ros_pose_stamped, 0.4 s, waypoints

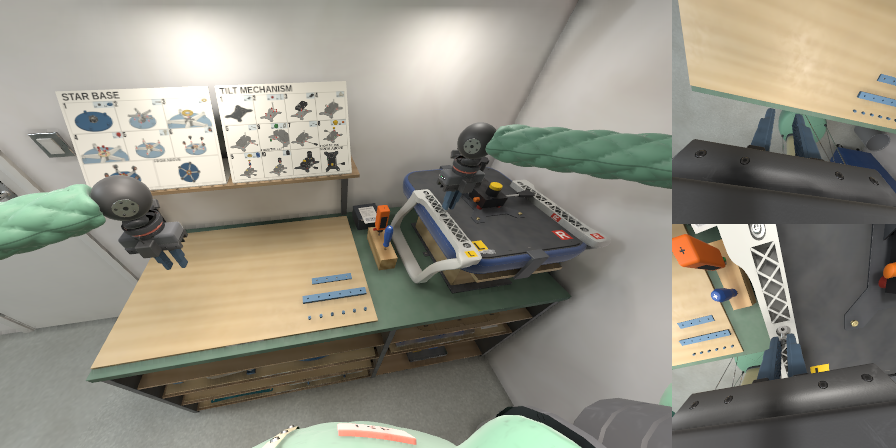R 666 -423 1085, 0 0 -100, 6 -100 0, 10. L 535 370 1060, 0 0 -100, 6 -100 0, 26. Base. Head -6 43. Camera 143 -8 1532, 72 -7 -69, -10 -100 0
right_pose: {position: {x: 0.6658, y: -0.4228, z: 1.0852}, orientation: {x: 0.999, y: 0.032, z: 0.000, w: 0.001}}
right_gripper: {position: 0.0096}
left_pose: {position: {x: 0.5350, y: 0.3697, z: 1.0598}, orientation: {x: -1.000, y: -0.031, z: 0.001, w: 0.001}}
left_gripper: {position: 0.0259}
base: {forward: 0.0000, left: 0.0000, turn_left: 0.000}
head: {pan: -0.100, tilt: 0.749}

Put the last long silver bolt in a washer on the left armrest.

right_pose: {position: {x: 0.6663, y: -0.4217, z: 1.0695}, orientation: {x: 0.999, y: 0.032, z: 0.000, w: 0.001}}
right_gripper: {position: 0.0005}
left_pose: {position: {x: 0.5352, y: 0.3697, z: 1.0597}, orientation: {x: -1.000, y: -0.031, z: 0.001, w: 0.000}}
